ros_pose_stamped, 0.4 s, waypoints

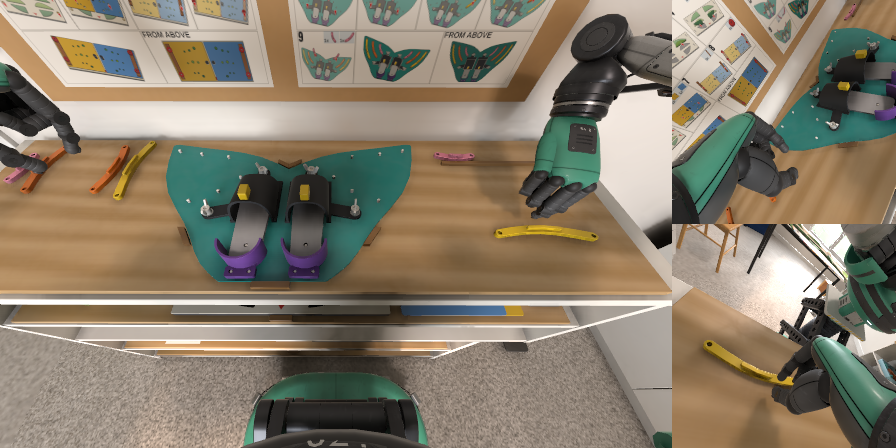R 433 -337 59, -3 2 -100, -98 21 4, 2, tips 15 35 125, 16 59 126, 6 44 74, -10 40 67, -22 39 59. L 417 350 183, 1 0 -100, -85 53 -1, 13, tips 15 -28 124, 15 -67 126, 6 -44 74, -10 -40 66, -22 -39 59. Base. Head 0 43. Camera 174 0 382, 57 0 -82, 0 -100 0
right_pose: {position: {x: 0.4330, y: -0.3368, z: 0.0587}, orientation: {x: 0.630, y: -0.776, z: -0.018, w: 0.007}}
right_gripper: {position: 0.0017}
right_thumb: {thumb_x: 0.0153, thumb_y: 0.0347, thumb_z: 0.1247}
right_index: {index_x: 0.0160, index_y: 0.0590, index_z: 0.1257}
right_middle: {middle_x: 0.0064, middle_y: 0.0438, middle_z: 0.0743}
right_ring: {ring_x: -0.0099, ring_y: 0.0400, ring_z: 0.0666}
right_little: {little_x: -0.0216, little_y: 0.0394, little_z: 0.0591}
left_pose: {position: {x: 0.4174, y: 0.3504, z: 0.1832}, orientation: {x: -0.487, y: 0.873, z: -0.003, w: 0.007}}
left_gripper: {position: 0.0125}
left_thumb: {thumb_x: 0.0155, thumb_y: -0.0277, thumb_z: 0.1242}
left_index: {index_x: 0.0155, index_y: -0.0666, index_z: 0.1258}
left_middle: {middle_x: 0.0062, middle_y: -0.0437, middle_z: 0.0742}
left_ring: {ring_x: -0.0098, ring_y: -0.0405, ring_z: 0.0658}
left_little: {little_x: -0.0216, little_y: -0.0386, little_z: 0.0592}
base: {forward: 0.0000, left: 0.0000, turn_left: 0.000}
head: {pan: 0.000, tilt: 0.748}

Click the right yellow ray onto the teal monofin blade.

right_pose: {position: {x: 0.4130, y: -0.3668, z: 0.0447}, orientation: {x: 0.692, y: -0.722, z: -0.018, w: 0.012}}
right_gripper: {position: 0.0018}
right_thumb: {thumb_x: 0.0153, thumb_y: 0.0345, thumb_z: 0.1244}
right_index: {index_x: 0.0159, index_y: 0.0591, index_z: 0.1257}
right_middle: {middle_x: 0.0065, middle_y: 0.0437, middle_z: 0.0730}
right_ring: {ring_x: -0.0098, ring_y: 0.0403, ring_z: 0.0651}
right_little: {little_x: -0.0212, little_y: 0.0395, little_z: 0.0581}
left_pose: {position: {x: 0.4179, y: 0.3501, z: 0.1826}, orientation: {x: -0.484, y: 0.875, z: -0.004, w: 0.005}}
left_gripper: {position: 0.0121}
left_thumb: {thumb_x: 0.0161, thumb_y: -0.0279, thumb_z: 0.1250}
left_index: {index_x: 0.0154, index_y: -0.0663, index_z: 0.1257}
left_middle: {middle_x: 0.0061, middle_y: -0.0431, middle_z: 0.0734}
left_ring: {ring_x: -0.0098, ring_y: -0.0404, ring_z: 0.0654}
left_little: {little_x: -0.0212, little_y: -0.0390, little_z: 0.0585}
base: {forward: 0.0000, left: -0.0003, turn_left: 0.000}
head: {pan: 0.000, tilt: 0.746}
